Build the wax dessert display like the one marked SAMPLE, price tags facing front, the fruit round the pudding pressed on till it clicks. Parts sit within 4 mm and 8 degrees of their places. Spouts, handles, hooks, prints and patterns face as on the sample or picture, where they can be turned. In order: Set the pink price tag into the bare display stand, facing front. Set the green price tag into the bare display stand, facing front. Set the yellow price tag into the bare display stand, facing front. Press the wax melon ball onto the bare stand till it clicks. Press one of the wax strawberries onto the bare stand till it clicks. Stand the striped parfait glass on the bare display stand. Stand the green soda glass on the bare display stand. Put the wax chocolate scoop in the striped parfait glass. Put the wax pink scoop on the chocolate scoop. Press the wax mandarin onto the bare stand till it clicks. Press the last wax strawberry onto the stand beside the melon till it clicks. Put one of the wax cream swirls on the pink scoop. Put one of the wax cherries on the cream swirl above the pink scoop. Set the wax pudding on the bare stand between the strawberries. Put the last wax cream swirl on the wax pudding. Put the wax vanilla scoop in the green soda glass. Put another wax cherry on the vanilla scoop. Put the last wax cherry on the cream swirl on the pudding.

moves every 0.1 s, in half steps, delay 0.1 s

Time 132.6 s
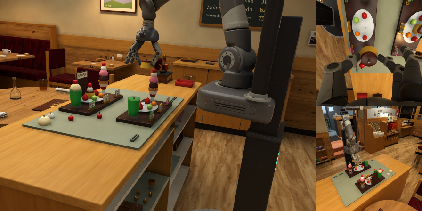C516 R487542593500600500405500531046t500464676i530595676m500533678r470594677e561430545

R507592449498498499500
R504608471
R501604488
R501592496
R500568500
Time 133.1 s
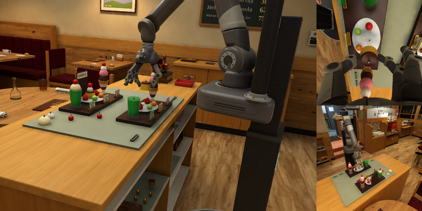C516 R489569583501600500405501530046t500464676i530595676m500533678r470594677e555433548

R500544500
R502522501
hold
hold
R500498500500498500500
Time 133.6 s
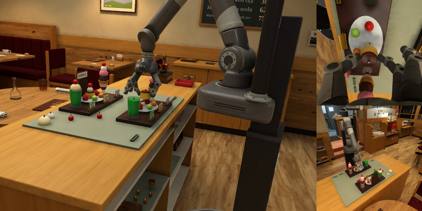C516 R489578582500600500405500530046t500464676i530595676m500533678r470594677e549436553

hold
R499500502
hold
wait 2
R496500488
R491502474
